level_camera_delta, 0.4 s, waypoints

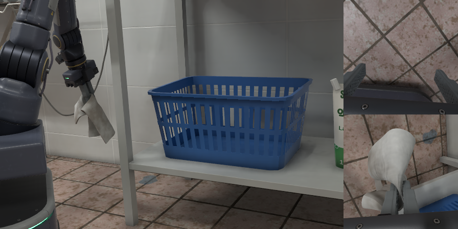R -290 280 1482, 20 95 24, 57 -31 76, 7. L -654 383 1503, 0 100 0, 96 0 28, 110. Camera 689, -1 23 97, 100 6 0

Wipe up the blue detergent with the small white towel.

R522556582499499489501 L500500500
